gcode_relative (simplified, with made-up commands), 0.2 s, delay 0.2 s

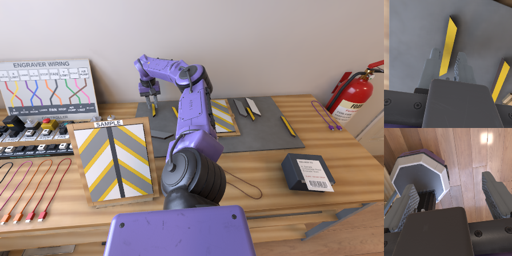R 377 -312 146, 0 0 -100, 0 -100 0, 94. L -93 805 49, 0 0 -100, 99 14 0, 24. Base. Head 86 45. Camera 56 81 593, 5 71 -71, 100 -7 0

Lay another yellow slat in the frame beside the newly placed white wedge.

T2 G91 G1 X-0.1 Y0.1 Z-4.6
